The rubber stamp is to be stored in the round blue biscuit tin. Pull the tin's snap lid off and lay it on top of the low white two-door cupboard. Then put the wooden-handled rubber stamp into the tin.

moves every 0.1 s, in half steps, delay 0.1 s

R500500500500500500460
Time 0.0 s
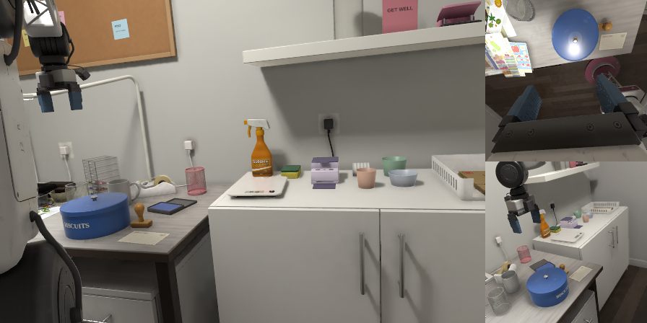C511 R368502507500600500597500475094e420393372

R502512500500500500460
R506530501500500500460
R512552503
R518572504500500500469
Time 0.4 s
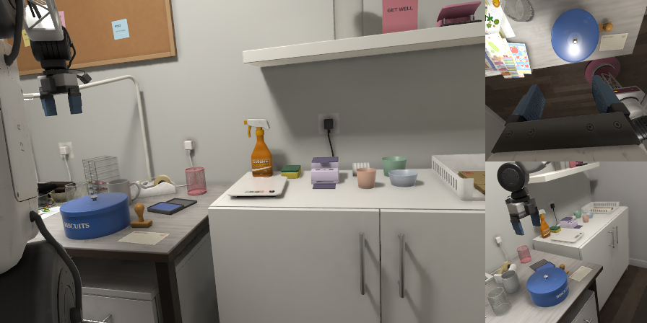C511 R369506507500600500597500475074e420394373

R521586505
R525594506
R525600506
R523602505
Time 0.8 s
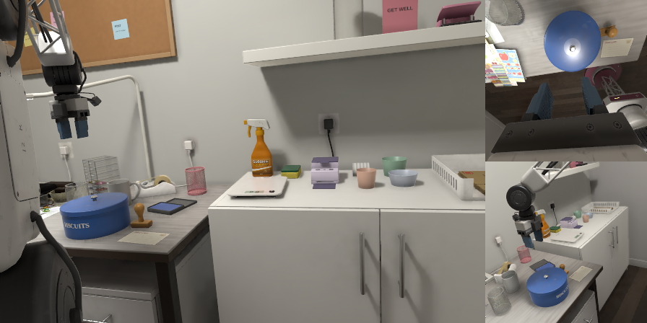C511 R374526509500600500597500475050e419397379

R521602505
R522602503
R520594502
R514586503
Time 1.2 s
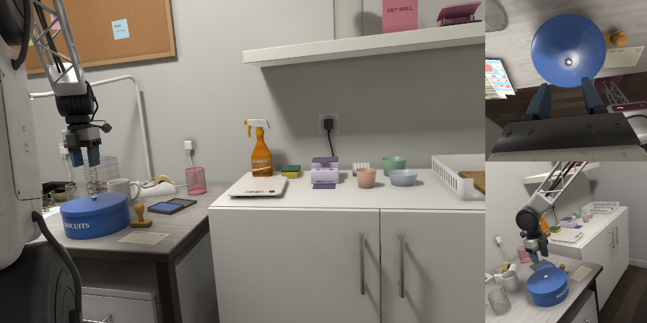C511 R379548509500600500597500475050e418403389

R508566502
R504546501
R500524500
R500510500
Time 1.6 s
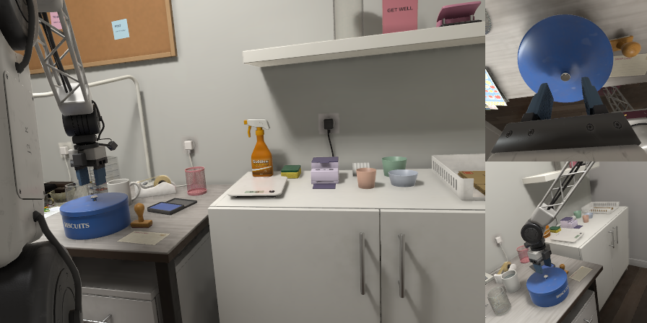C511 R380561510500600500597500475050e416408397

hold
hold
R498502500
R498516500
R498532500
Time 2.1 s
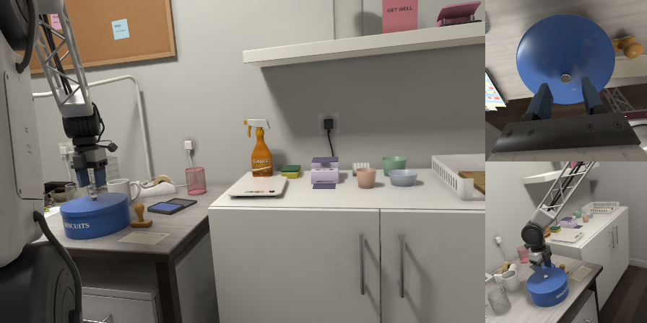C511 R380562510500600500597500475050e416409397

R498538500
R498536500
R498532500
R498528500
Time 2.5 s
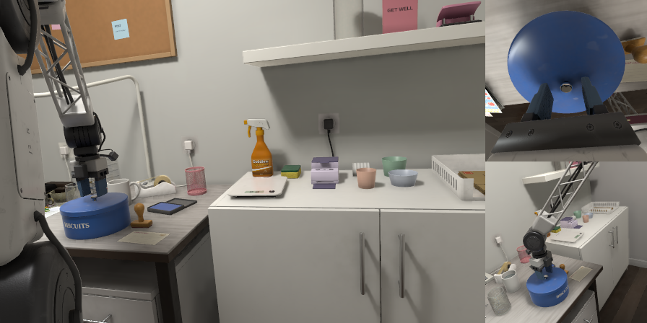C511 R380570510500600500597500475050e414412402

R500516500
hold
hold
R500500500500500500460
R500500500500500500460
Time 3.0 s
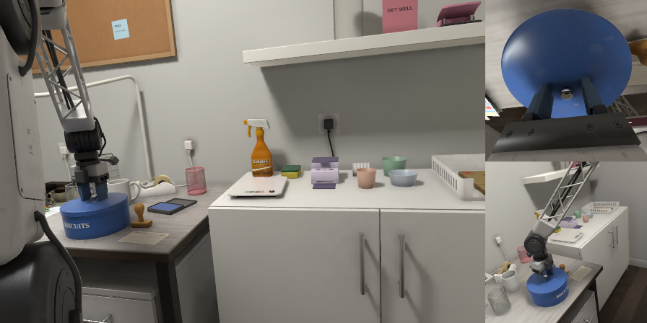C511 R380573510500600500597500475050e414413403

R500500500500500500460
hold
hold
R500500500500500500460
hold
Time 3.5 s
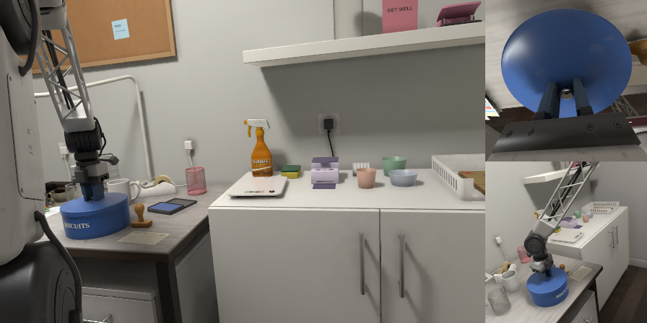C511 R380572510500600500597500475021e414413403

hold
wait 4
R500488500
R500476500
R500468500
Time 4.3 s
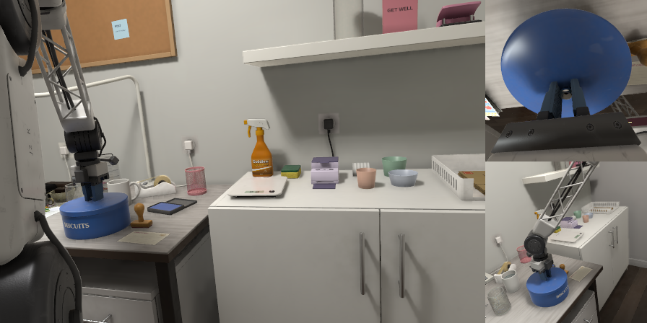C511 R380572510500600500597500475019e414413403

R500464500
R500452500
R500446500
R500454500
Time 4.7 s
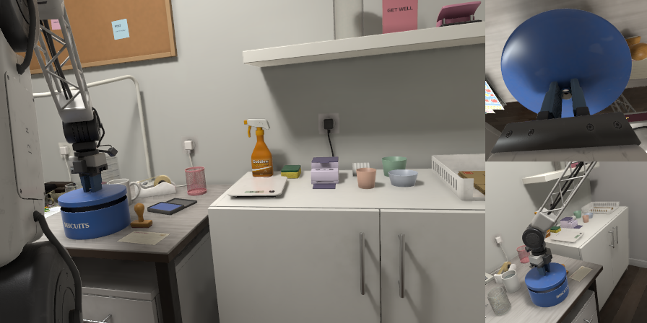C511 R380564510500600500597500475019e415410398

R500468500
R500484500
hold
hold
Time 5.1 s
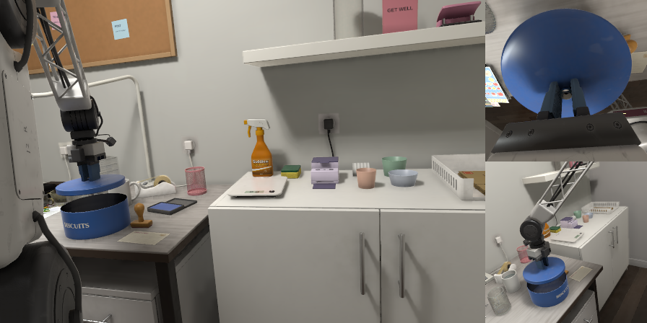C511 R380556510500600500597500475019e417407395

R519494498
R540490495
R563486492
R582486490
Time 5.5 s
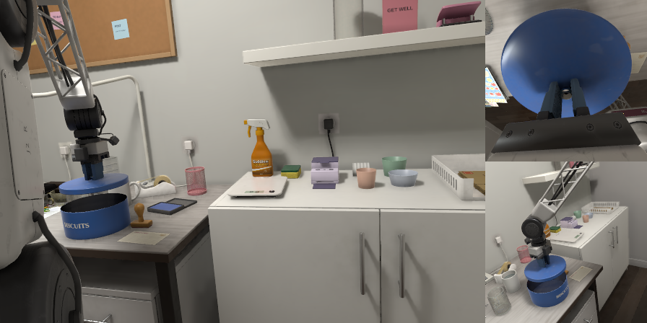C511 R384555509500600500597500475019e419406393

R597486487
R604486485
R606488485
R608492485
